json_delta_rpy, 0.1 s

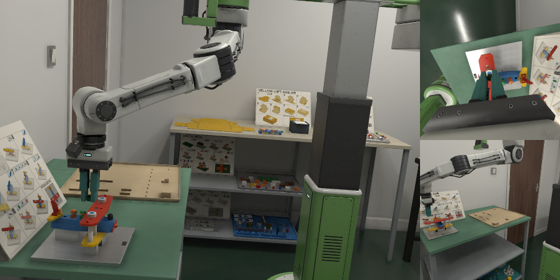R 645 501 162, 1 -1 -100, 100 0 1, 12. Base. Camera 383 1546 528, -2 -98 -20, -100 0 7

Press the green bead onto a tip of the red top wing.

{"arm": {"position": {"x": -1.1, "y": 5.1, "z": -7.7}, "grip": 0.00}}
